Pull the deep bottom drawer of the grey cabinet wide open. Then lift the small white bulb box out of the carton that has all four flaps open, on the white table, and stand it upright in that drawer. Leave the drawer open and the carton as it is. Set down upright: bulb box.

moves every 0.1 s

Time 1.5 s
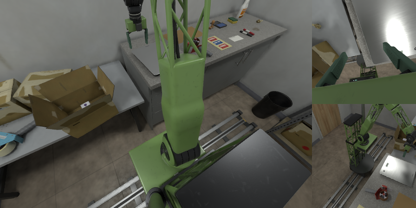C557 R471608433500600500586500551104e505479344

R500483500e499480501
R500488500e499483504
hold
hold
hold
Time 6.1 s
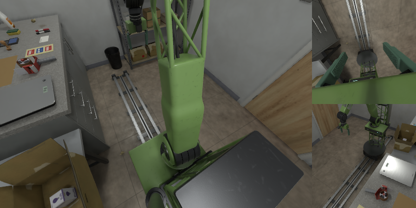C557 R471609433500600500586500551104e505479345

hold
hold
hold
R499501500500500500460
R491508502498499501460
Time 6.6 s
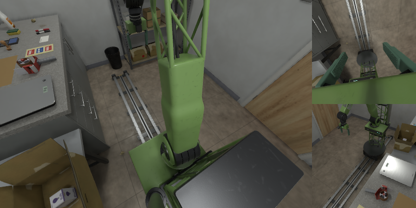C557 R471610433500600500586500551100e504479345

R481516504496499503460
R471525507494498505460
R464530508493498506460
R460535508493498507465
R459536507493498507500
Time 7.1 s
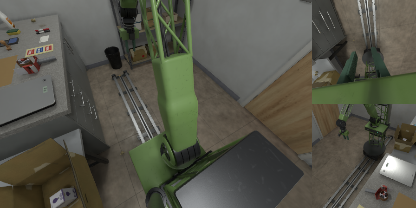C557 R455623436491599489584513553038e496487360

R459535506493498507500
R458536505493498507500
R459537504493498508500
R459537502493498508500
R460537502494498508500
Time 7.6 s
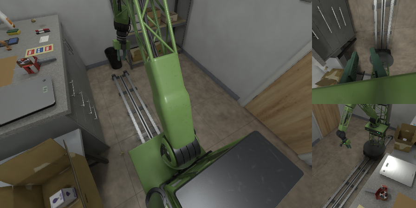C557 R430645438479594474578533553032e482503379

R460537501494499508500
R460537501494500507500
R460538500494500507500
R461538499495499508500
R462539498495499508500
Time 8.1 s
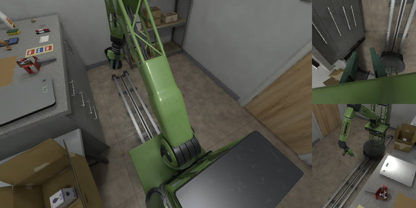C557 R411664438468588464573547550032e468521394

R462539497495500507500
R463540497495501507500
R464540497495501507500
R464541495496501507500
R465541494496501507500
